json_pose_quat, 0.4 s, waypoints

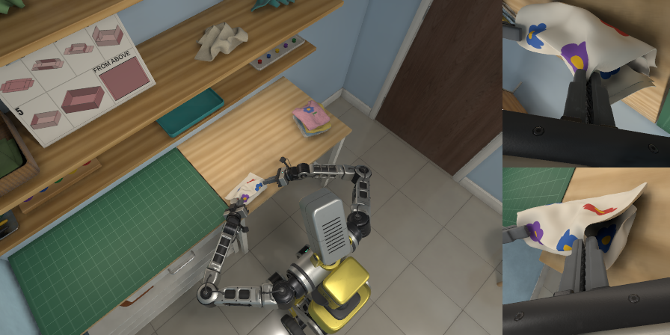R 523 -103 839, 53 70 -47, 53 -71 -46, 2. L 523 63 838, 54 -70 -46, 53 71 -46, 3. Base. Camera -39 414 2303, 40 -30 -86, -64 -77 -3
{"right": {"position": [0.523, -0.103, 0.839], "rotation": [0.347, -0.842, -0.159, -0.382], "gripper": 0.002}, "left": {"position": [0.523, 0.063, 0.838], "rotation": [0.384, 0.157, 0.841, -0.346], "gripper": 0.003}, "base": [0.000, 0.000, 0.000]}

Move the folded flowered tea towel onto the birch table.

{"right": {"position": [0.490, -0.103, 0.818], "rotation": [0.332, -0.799, -0.193, -0.463], "gripper": 0.004}, "left": {"position": [0.490, 0.063, 0.818], "rotation": [0.462, 0.190, 0.800, -0.332], "gripper": 0.000}}
